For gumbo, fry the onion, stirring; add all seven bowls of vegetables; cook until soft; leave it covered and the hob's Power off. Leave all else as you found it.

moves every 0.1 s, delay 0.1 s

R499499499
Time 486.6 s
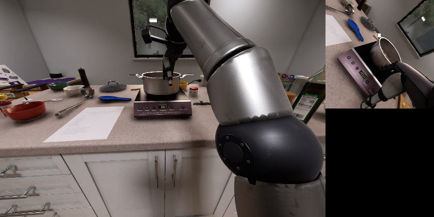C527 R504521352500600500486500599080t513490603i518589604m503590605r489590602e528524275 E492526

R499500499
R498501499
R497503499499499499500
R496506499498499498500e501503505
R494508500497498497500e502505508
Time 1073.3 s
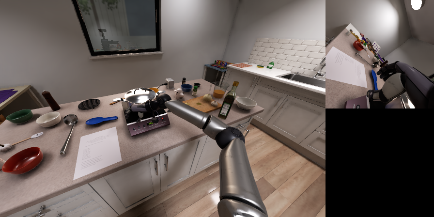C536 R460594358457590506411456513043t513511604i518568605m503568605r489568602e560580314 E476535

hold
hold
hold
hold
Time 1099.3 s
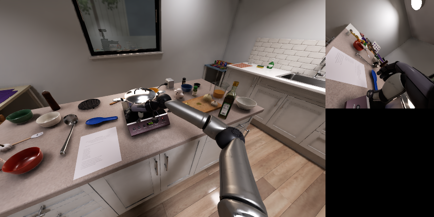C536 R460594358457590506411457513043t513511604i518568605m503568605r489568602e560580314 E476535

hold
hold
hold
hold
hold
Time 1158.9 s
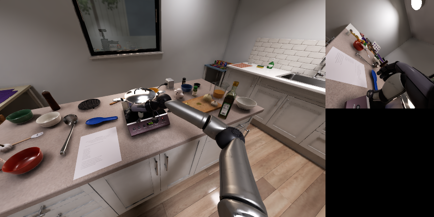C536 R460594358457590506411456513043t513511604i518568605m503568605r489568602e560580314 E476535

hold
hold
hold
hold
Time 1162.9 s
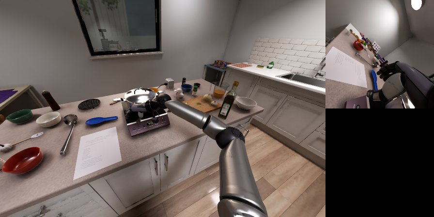C536 R460594358457590506411456513043t513511604i518568605m503568605r489568602e560580314 E476535

hold
hold
hold
hold
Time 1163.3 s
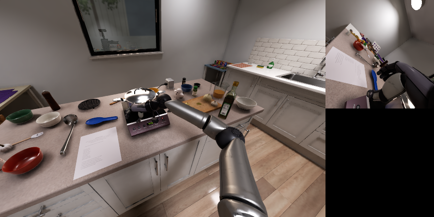C536 R460594358457590506411456513043t513511604i518568605m503568605r489568602e560580314 E476535

hold
hold
hold
hold
hold
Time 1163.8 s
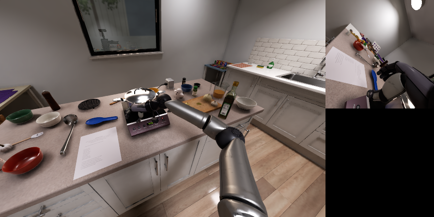C536 R460594358457590506411457513043t513511604i518568605m503568605r489568602e560580314 E476535

hold
hold
hold
hold
hold
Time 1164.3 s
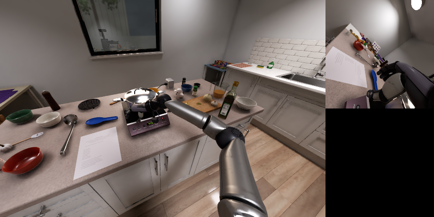C536 R460594358457590506411457513043t513511604i518568605m503568605r489568602e560580314 E476535

hold
hold
hold
hold
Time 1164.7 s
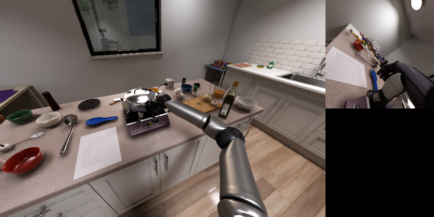C536 R460594358457590506411457513043t513511604i518568605m503568605r489568602e560580314 E476535

hold
hold
hold
hold
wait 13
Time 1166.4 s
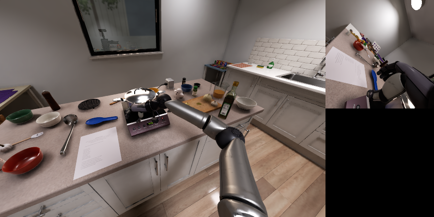C536 R460594358457590506411457513043t513511604i518568605m503568605r489568602e560580314 E476535

hold
hold
hold
hold
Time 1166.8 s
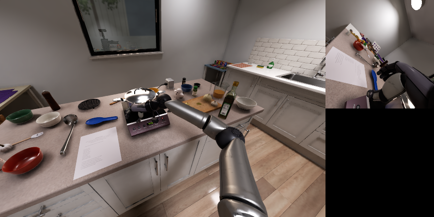C536 R460594358457590506411457513043t513511604i518568605m503568605r489568602e560580314 E476535

hold
hold
hold
hold
hold
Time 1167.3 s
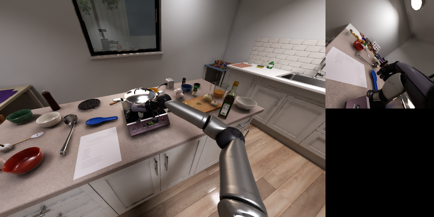C536 R460594358457590506411456513043t513511604i518568605m503568605r489568602e560580314 E476535

hold
hold
hold
hold
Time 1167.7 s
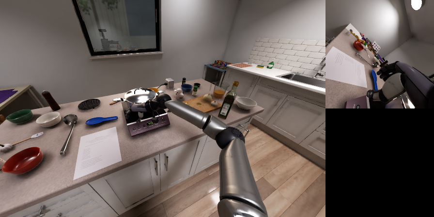C536 R460594358457590506411456513043t513511604i518568605m503568605r489568602e560580314 E476535

hold
hold
hold
hold
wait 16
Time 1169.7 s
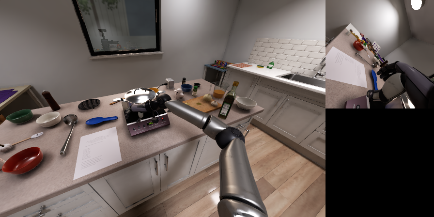C536 R460594358457590506411456513043t513511604i518568605m503568605r489568602e560580314 E476535

hold
hold
hold
hold
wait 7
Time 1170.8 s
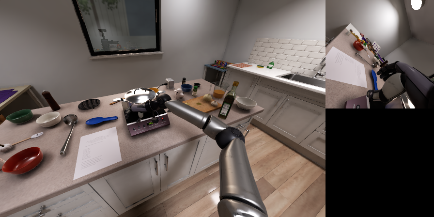C536 R460594358457590506411457513043t513511604i518568605m503568605r489568602e560580314 E476535

hold
hold
hold
hold
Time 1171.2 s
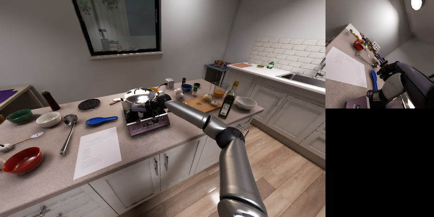C536 R460594358457590506411457513043t513511604i518568605m503568605r489568602e560580314 E476535

hold
hold
hold
hold
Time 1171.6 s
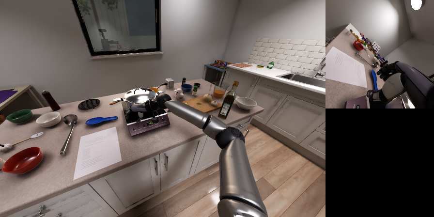C536 R460594358457590506411457513043t513511604i518568605m503568605r489568602e560580314 E476535

hold
hold
hold
hold
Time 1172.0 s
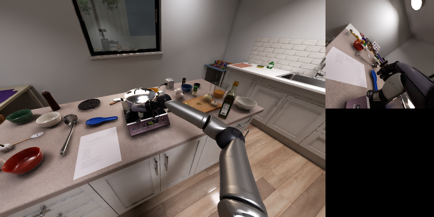C536 R460594358457590506411456513043t513511604i518568605m503568605r489568602e560580314 E476535

hold
hold
hold
hold
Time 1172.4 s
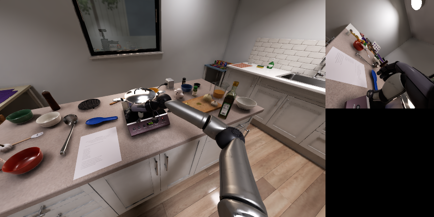C536 R460594358457590506411456513043t513511604i518568605m503568605r489568602e560580314 E476535

hold
hold
hold
hold
hold
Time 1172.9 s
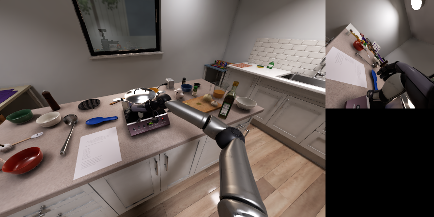C536 R460594358457590506411457513043t513511604i518568605m503568605r489568602e560580314 E476535

hold
hold
hold
hold
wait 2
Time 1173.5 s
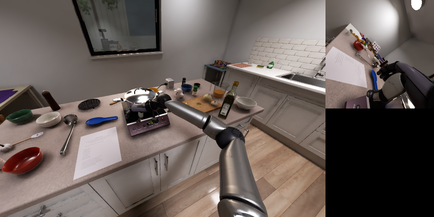C536 R460594358457590506411456513043t513511604i518568605m503568605r489568602e560580314 E476535

hold
hold
hold
hold
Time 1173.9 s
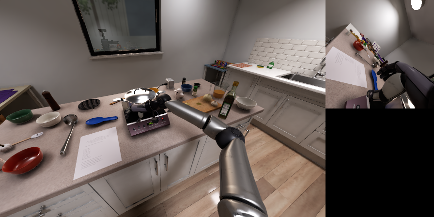C536 R460594358457590506411456513043t513511604i518568605m503568605r489568602e560580314 E476535

hold
hold
hold
hold
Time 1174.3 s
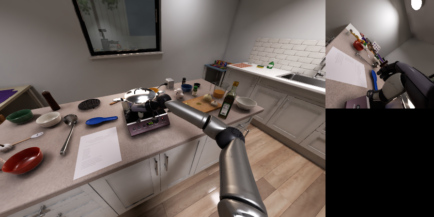C536 R460594358457590506411457513043t513511604i518568605m503568605r489568602e560580314 E476535

hold
hold
hold
hold
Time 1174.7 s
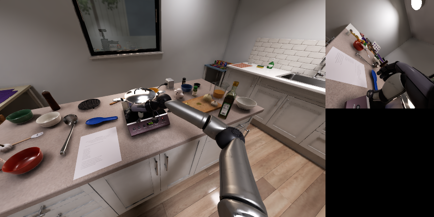C536 R460594358457590506411457513043t513511604i518568605m503568605r489568602e560580314 E476535

hold
hold
hold
hold
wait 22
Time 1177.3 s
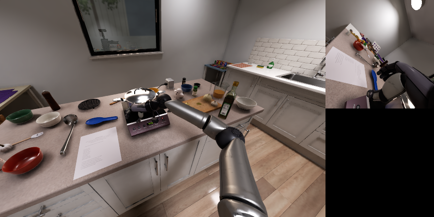C536 R460594358457590506411457513043t513511604i518568605m503568605r489568602e560580314 E476535

hold
hold
hold
hold
hold
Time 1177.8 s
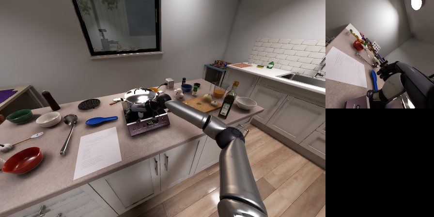C536 R460594358457590506411456513043t513511604i518568605m503568605r489568602e560580314 E476535

hold
hold
hold
hold
hold
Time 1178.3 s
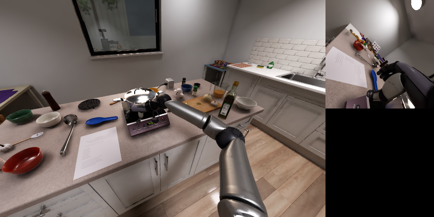C536 R460594358457590506411457513043t513511604i518568605m503568605r489568602e560580314 E476535

hold
hold
hold
hold
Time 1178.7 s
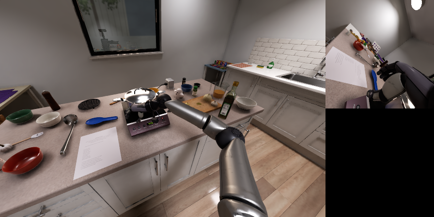C536 R460594358457590506411457513043t513511604i518568605m503568605r489568602e560580314 E476535

hold
hold
hold
hold
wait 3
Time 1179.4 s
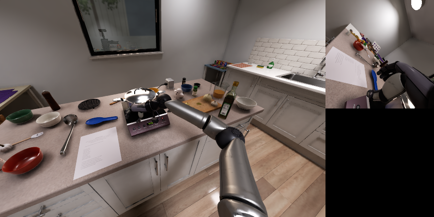C536 R460594358457590506411457513043t513511604i518568605m503568605r489568602e560580314 E476535

hold
hold
hold
hold
hold
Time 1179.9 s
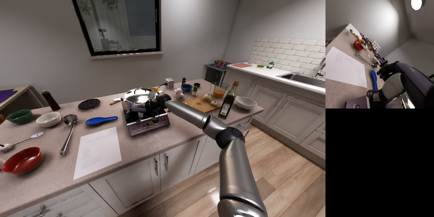C536 R460594358457590506411456513043t513511604i518568605m503568605r489568602e560580314 E476535

hold
hold
hold
hold
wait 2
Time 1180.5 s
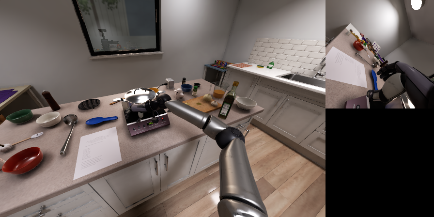C536 R460594358457590506411457513043t513511604i518568605m503568605r489568602e560580314 E476535

hold
hold
hold
hold
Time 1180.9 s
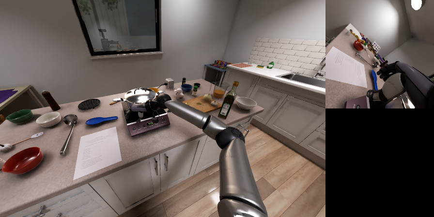C536 R460594358457590506411456513043t513511604i518568605m503568605r489568602e560580314 E476535

hold
hold
hold
hold
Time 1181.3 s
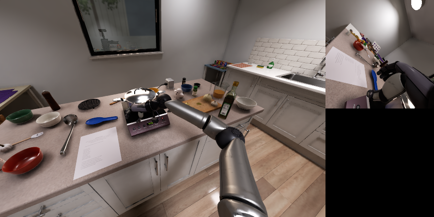C536 R460594358457590506411456513043t513511604i518568605m503568605r489568602e560580314 E476535

hold
hold
hold
hold
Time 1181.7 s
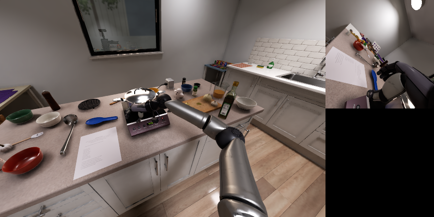C536 R460594358457590506411457513043t513511604i518568605m503568605r489568602e560580314 E476535

hold
hold
hold
hold
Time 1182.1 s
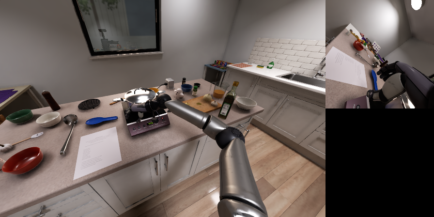C536 R460594358457590506411456513043t513511604i518568605m503568605r489568602e560580314 E476535

hold
hold
hold
hold
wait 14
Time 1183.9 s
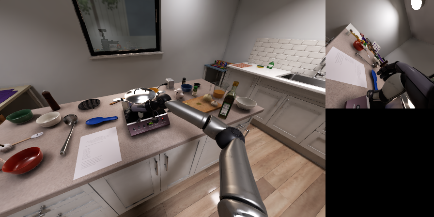C536 R460594358457590506411456513043t513511604i518568605m503568605r489568602e560580314 E476535

hold
hold
hold
hold
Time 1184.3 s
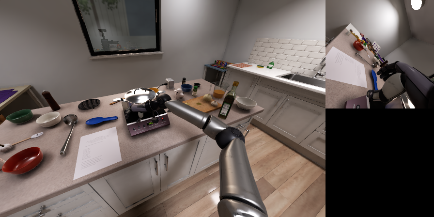C536 R460594358457590506411456513043t513511604i518568605m503568605r489568602e560580314 E476535

hold
hold
hold
hold
hold
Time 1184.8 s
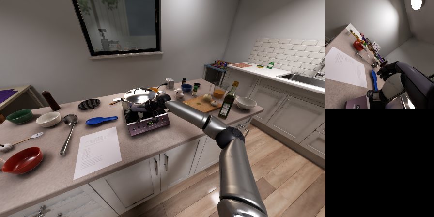C536 R460594358457590506411457513043t513511604i518568605m503568605r489568602e560580314 E476535

hold
hold
hold
hold
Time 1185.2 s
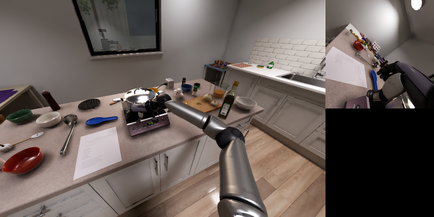C536 R460594358457590506411457513043t513511604i518568605m503568605r489568602e560580314 E476535

hold
hold
hold
hold
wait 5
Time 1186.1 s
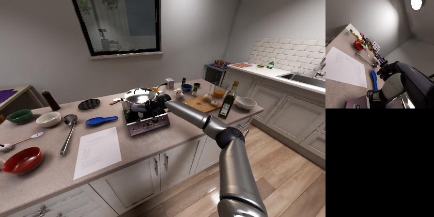C536 R460594358457590506411457513043t513511604i518568605m503568605r489568602e560580314 E476535

hold
hold
hold
hold
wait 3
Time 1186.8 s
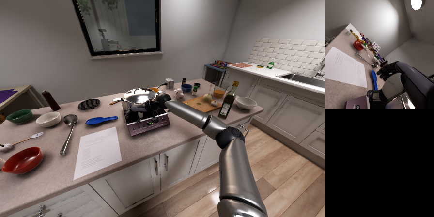C536 R460594358457590506411457513043t513511604i518568605m503568605r489568602e560580314 E476535

hold
hold
hold
hold
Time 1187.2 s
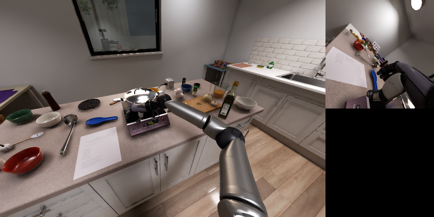C536 R460594358457590506411457513043t513511604i518568605m503568605r489568602e560580314 E476535

hold
hold
hold
hold
hold
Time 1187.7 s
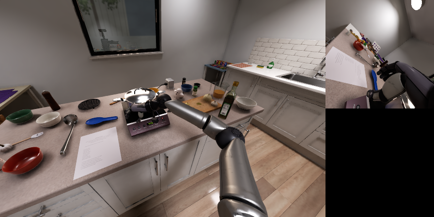C536 R460594358457590506411456513043t513511604i518568605m503568605r489568602e560580314 E476535

hold
hold
hold
hold
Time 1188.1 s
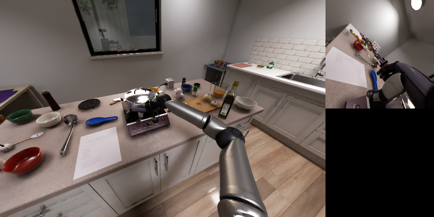C536 R460594358457590506411457513043t513511604i518568605m503568605r489568602e560580314 E476535

hold
hold
hold
hold
hold
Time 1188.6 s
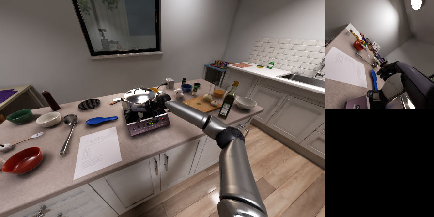C536 R460594358457590506411456513043t513511604i518568605m503568605r489568602e560580314 E476535

hold
hold
hold
hold
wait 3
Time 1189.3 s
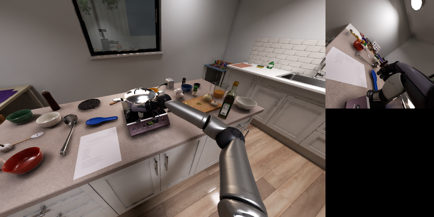C536 R460594358457590506411457513043t513511604i518568605m503568605r489568602e560580314 E476535

hold
hold
hold
hold
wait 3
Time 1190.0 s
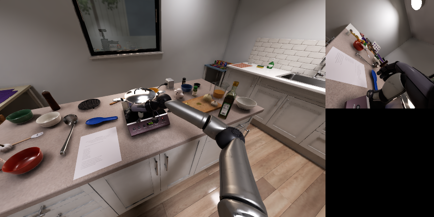C536 R460594358457590506411457513043t513511604i518568605m503568605r489568602e560580314 E476535

hold
hold
hold
hold
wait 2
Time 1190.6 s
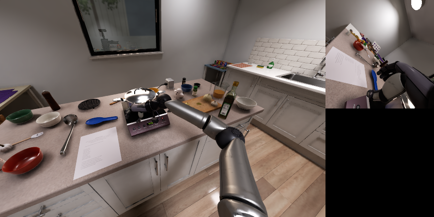C536 R460594358457590506411456513043t513511604i518568605m503568605r489568602e560580314 E476535

hold
hold
hold
hold
hold
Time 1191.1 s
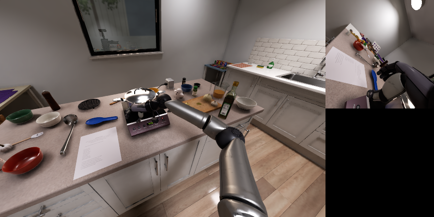C536 R460594358457590506411456513043t513511604i518568605m503568605r489568602e560580314 E476535

hold
hold
hold
hold
